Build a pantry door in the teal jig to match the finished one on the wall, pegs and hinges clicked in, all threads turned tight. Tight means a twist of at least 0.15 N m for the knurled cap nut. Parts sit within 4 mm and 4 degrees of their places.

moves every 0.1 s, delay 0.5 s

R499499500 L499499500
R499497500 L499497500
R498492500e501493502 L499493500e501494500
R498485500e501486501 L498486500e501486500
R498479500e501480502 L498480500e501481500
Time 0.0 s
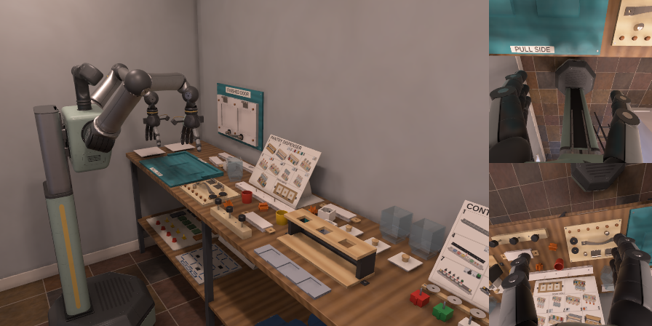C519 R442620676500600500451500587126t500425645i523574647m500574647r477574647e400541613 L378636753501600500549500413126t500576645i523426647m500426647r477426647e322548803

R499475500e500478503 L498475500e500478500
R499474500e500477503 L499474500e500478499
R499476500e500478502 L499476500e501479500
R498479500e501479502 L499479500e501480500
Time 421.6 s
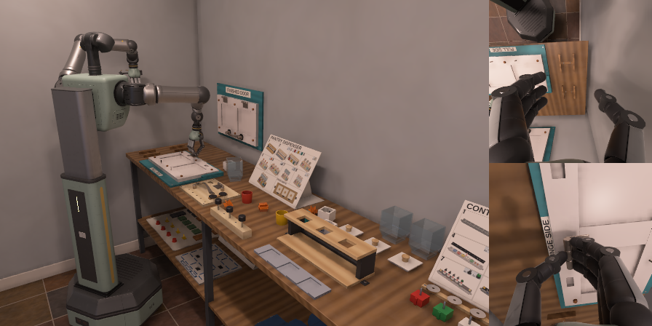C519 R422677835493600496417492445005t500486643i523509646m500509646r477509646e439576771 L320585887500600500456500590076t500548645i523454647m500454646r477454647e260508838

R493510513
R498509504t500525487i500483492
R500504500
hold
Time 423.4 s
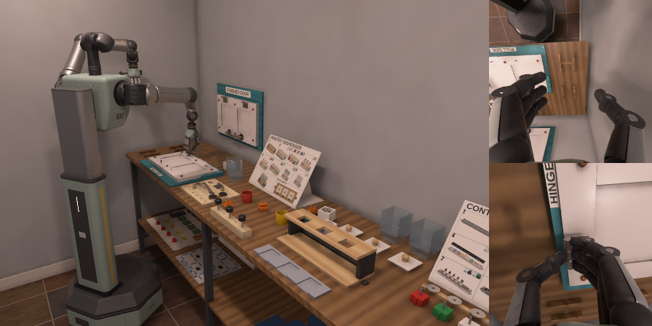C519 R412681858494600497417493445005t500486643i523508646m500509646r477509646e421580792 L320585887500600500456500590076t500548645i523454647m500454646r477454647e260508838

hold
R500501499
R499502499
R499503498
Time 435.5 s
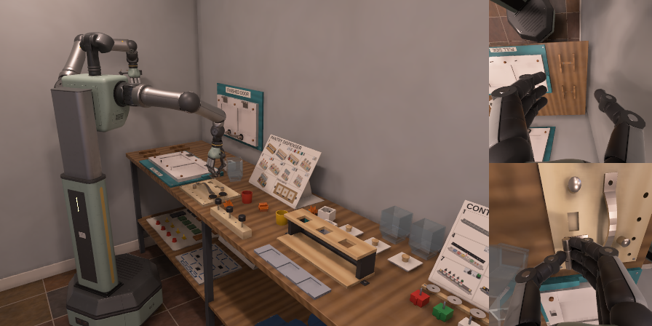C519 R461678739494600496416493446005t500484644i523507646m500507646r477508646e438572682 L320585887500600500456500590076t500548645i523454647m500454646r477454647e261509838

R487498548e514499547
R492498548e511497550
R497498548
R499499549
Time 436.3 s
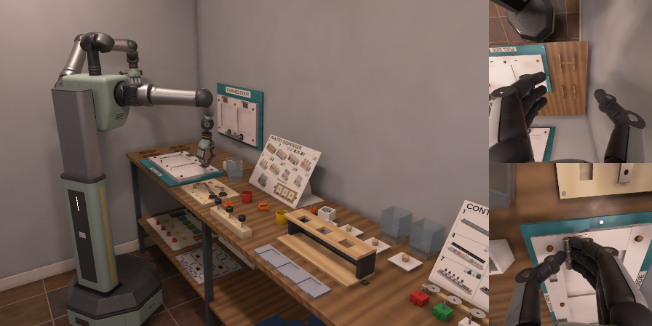C519 R445677782494600496416493446005t500484644i523507646m500507646r477508646e451572719 L320585887500600500456500590076t500548645i523454647m500454646r477454647e261509838

R500510513i500482491
R499509504
hold
hold
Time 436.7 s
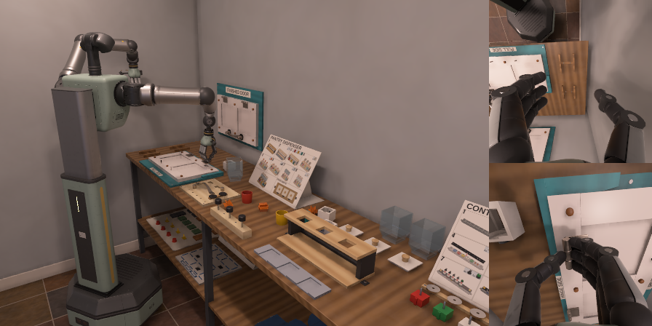C519 R446678802494600496417493445005t500484644i523507646m500507646r477508646e450573738 L320585887500600500456500590076t500548645i523454647m500454646r477454647e260509838

hold
hold
hold
hold
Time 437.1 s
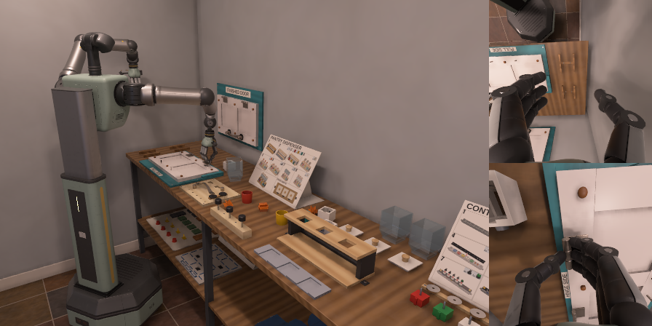C519 R447681806494600496417493445005t500484644i523507646m500507646r477508646e449575743 L320585887500600500456500590076t500548645i523454647m500454646r477454647e260509838

R499498498
hold
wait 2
R498502500499501500500
R498505501
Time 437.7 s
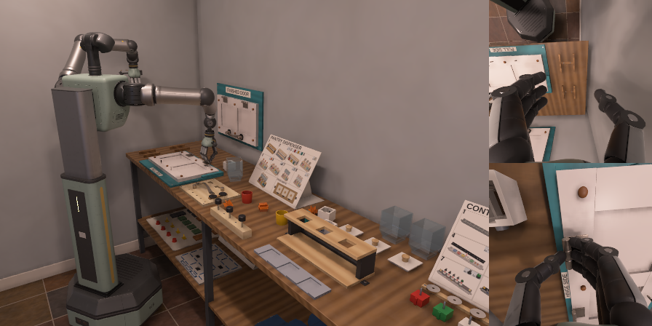C519 R447681806494600497417493445005t500484644i523507646m500507646r477508646e449575743 L320585887500600500456500590076t500548645i523454647m500454646r477454647e260509838

R498505501500501500500
hold
R499500499
R498500499
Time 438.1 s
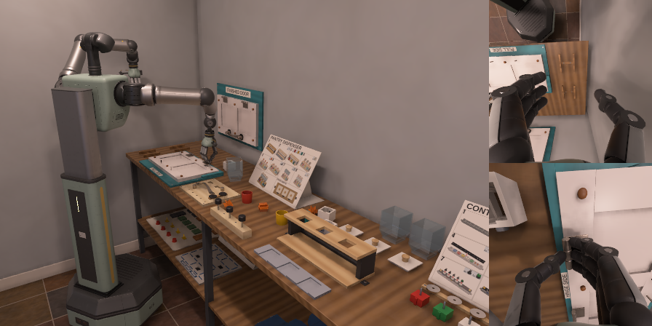C519 R447681806494600496417493445005t500484644i523507646m500507646r477508646e450575742 L320585887500600500456500590076t500548645i523454647m500454646r477454647e260509838

R498501499
R498502500
R499502500
R499502499
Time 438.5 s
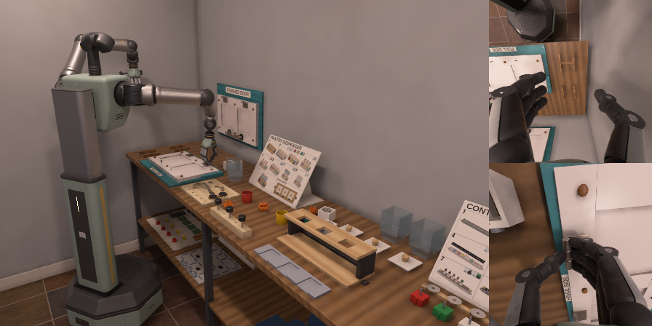C519 R446684806494600496416493446005t500484644i523507646m500507646r477508646e449576744 L320585887500600500456500590076t500548645i523454647m500454646r477454647e260509838

R498504499
R498504500
R498501500
hold
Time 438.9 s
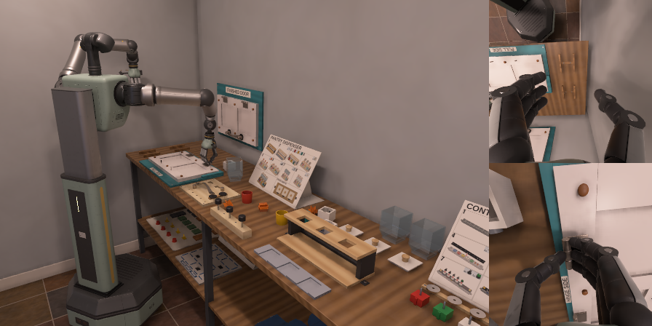C519 R446685806494600496416493446005t500484644i523507646m500507646r477508646e449577744 L320585887500600500456500590076t500548645i523454647m500454646r477454647e260509838

hold
R498505499
R498510499
R498514499e498504508
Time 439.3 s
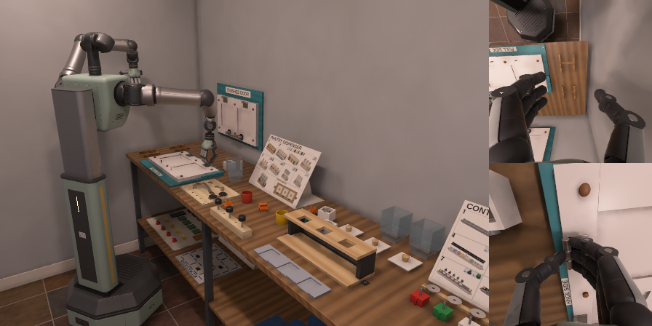C519 R446686806494600496416492446005t500484644i523507646m500507646r477508646e449577745 L320585887500600500456500590076t500548645i523454647m500454646r477454647e260509838

R499517499t500527485i500485493m500486493
R499518499
R499519499
R499515499
R499511499
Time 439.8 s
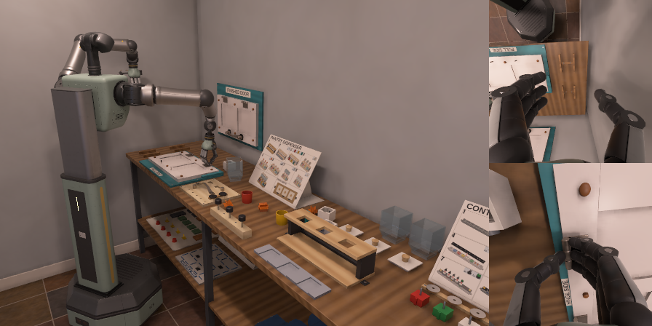C519 R446686806494600496416493446005t500484644i523506646m500507646r477507646e449578745 L320585887500600500456500590076t500548645i523454647m500454646r477454647e260509838

R499504499
R499499499
R499498499
hold
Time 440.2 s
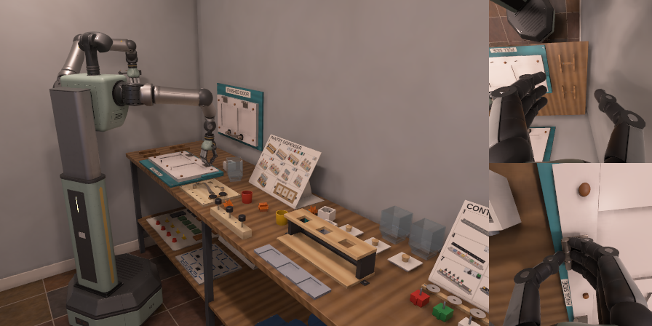C519 R446687806494600496416493447005t500483643i523506645m500506645r477507645e449577746 L319585887500600500456500590076t500548645i523454647m500454646r477454647e261509839

hold
hold
Rt500521490i500488495m500489495r500488495
Rt500507497i500496498m500496498r500496498
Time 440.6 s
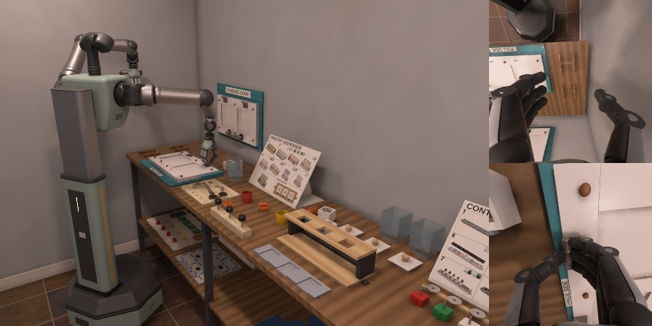C519 R446686806494600496416492446005t500484643i523506646m500507645r477507646e449577745 L320586887500600500456500590076t500548645i523454647m500454646r477454647e261509838

Rt500499500i500501500m500501500r500501500
hold
Ri500501500m500501500r500501500
Rt500500499i500501500m500501500r500501500
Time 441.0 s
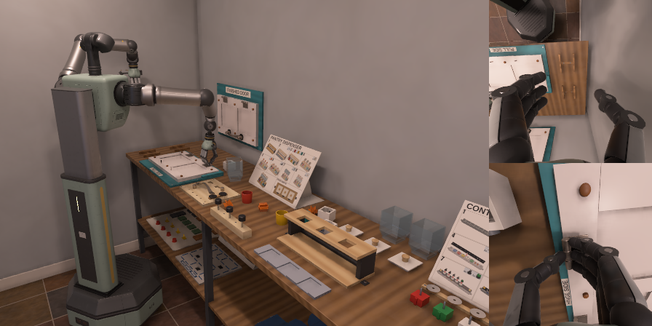C519 R446686806494600496416492446008t500483644i523507646m500508646r477508646e449577745 L320585887500600500456500590076t500548645i523454647m500454646r477454647e260509838

Rt500498500i500503500m500503500r500503500
Rt500492500i500510500m500509500r500509500
R498499499t500486501i500516500m500515500r500515500
Rt500485501i500517500m500517500r500516500
Rt500486501i500516500m500516500r500516500
Ri500511500m500512500r500511500
hold
Rt500498500
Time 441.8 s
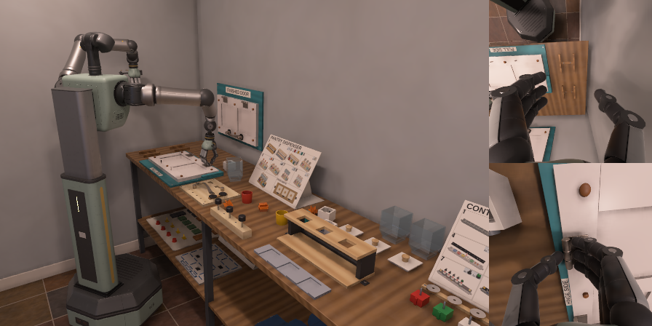C519 R446686806494600496416493446018t500478644i523513646m500513646r477514646e449577745 L320585887500600500456500590076t500548645i523454647m500454646r477454647e260508838

R499497500t500501500i500502500
R499487500
R499476498t500502500
R499473492500502500500t500502500
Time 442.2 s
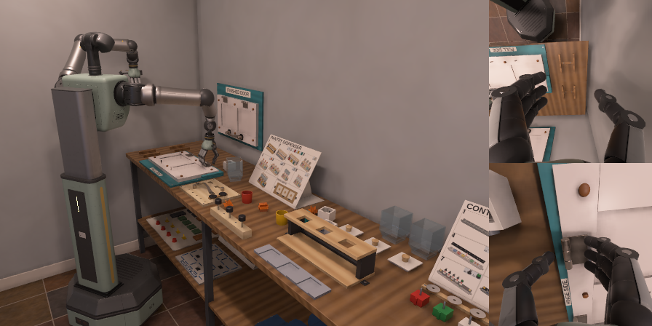C519 R446686806494600496416493446050t500464645i523531646m500531646r477531646e449577745 L320585887500600500456500590076t500548645i523454647m500454646r477454647e260508838

R500477483500506500500
R502486470500511500500
R504495459500515500500
R505500453500518500500
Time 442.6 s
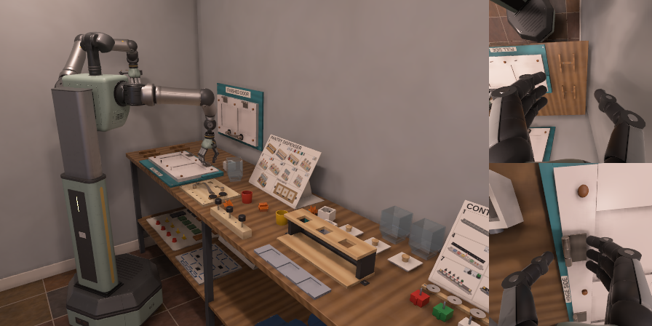C519 R446683806494600496416492446052t500464645i523533646m500533646r477532646e449576744 L320585887500600500456500590076t500548645i523454647m500454646r477454647e260509838

R505501452500519499500
R504500452500518499500
R504500452500518500500
R504500453500518500500
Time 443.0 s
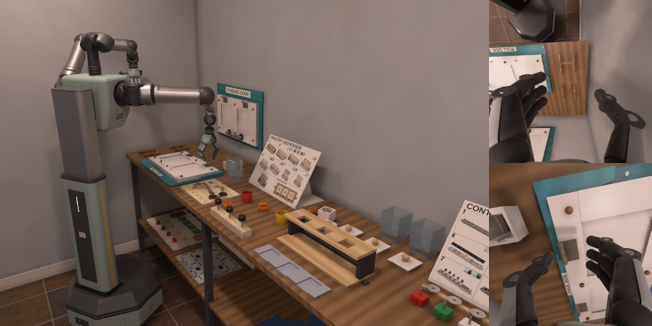C519 R447675797493600497410493457051t500465645i523533646m500533646r477532646e451572734 L320585887500600500456500590076t500548645i523454647m500454646r477454647e260508838

R505500452500518500500
R505500452500518500500
R505500452500519500500e480500459
R504500452500518500500e479501460
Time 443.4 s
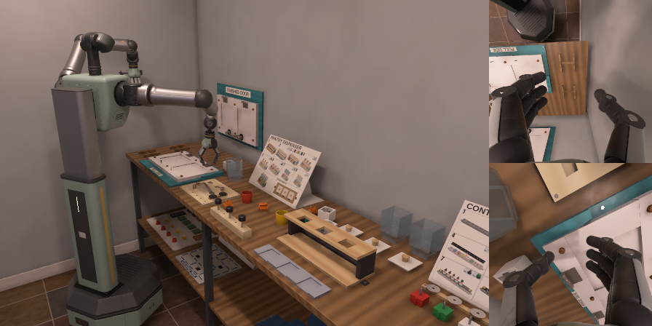C519 R450676773494600500401494486051t500465645i523533646m500533646r477533646e449573707 L320585887500600500456500590076t500548645i523454647m500454646r477454647e260509838

R504500453500518499500e477500462
R505500452499518499500e476499465
R505500452499518500500
R504500452500518500500
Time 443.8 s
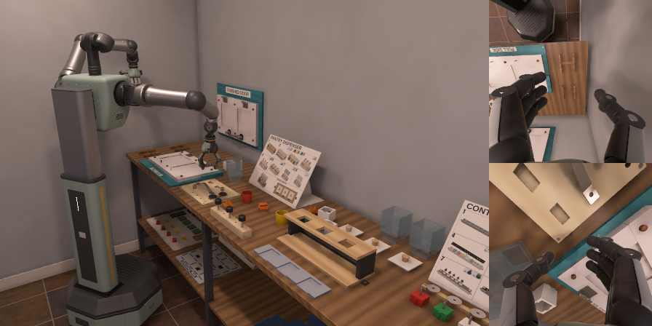C519 R452676755494600501401494510051t500465645i523533646m500533646r477533646e443572692 L320585887500600500456500590076t500548645i523454647m500454646r477454647e260509838

R505500453500518500500
R505500453500518500500e474498476
R505500453499518499500e475500478
R504501453499518499500e474501480
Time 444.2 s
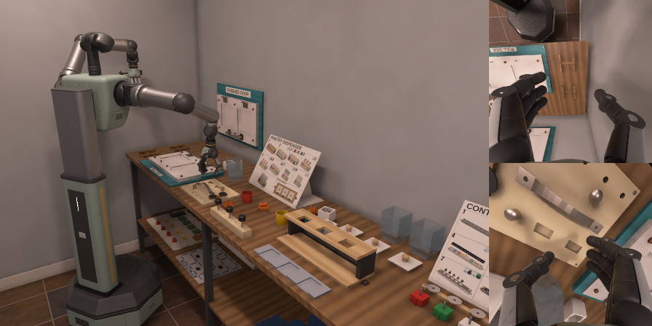C519 R455676734495600502407494537051t500465645i523533646m500533646r477533646e433571674 L320585887500600500456500590076t500548645i523454647m500454646r477454647e261509838

R504501452500518500500
R504502457500516500500
R504504464499514500500
R502507476499510500500
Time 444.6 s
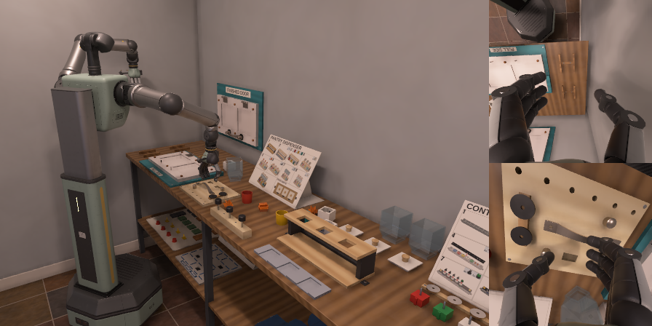C519 R458677711496600504423495564051t500465645i523533646m500533646r477533646e418570659 L320585887500600500456500590076t500548645i523454647m500454646r477454647e261508838

R501509487500505499500
R500506495500502499500
hold
hold
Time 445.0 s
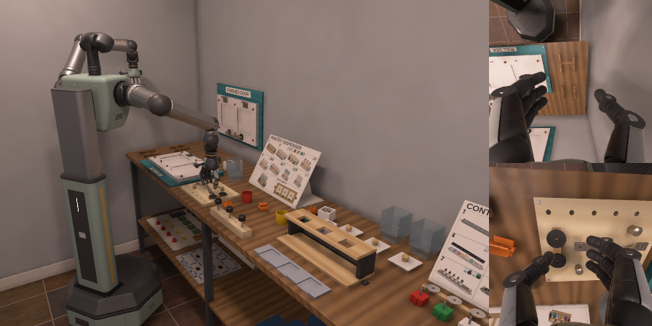C519 R459678694497600504439495579051t500465645i523533646m500533646r477533646e410570654 L320585887500600500456500590076t500548645i523454647m500454646r477454647e261509838

R500507501
R503515501e508511505
R503517501
R501515501
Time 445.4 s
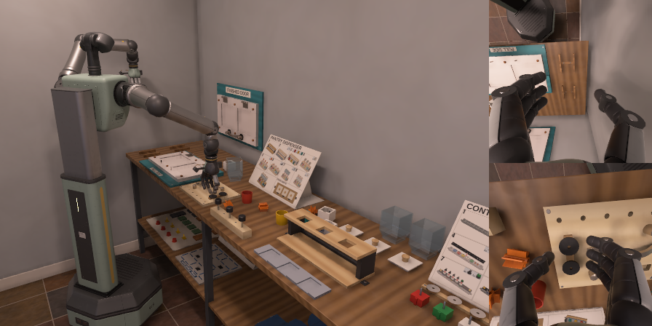C519 R460681689498600504445495584051t500465645i523533646m500533646r477533646e408570652 L320585887500600500456500590076t500548645i523454647m500454646r477454647e261509838

R500513500
R499511500
R498506499
hold
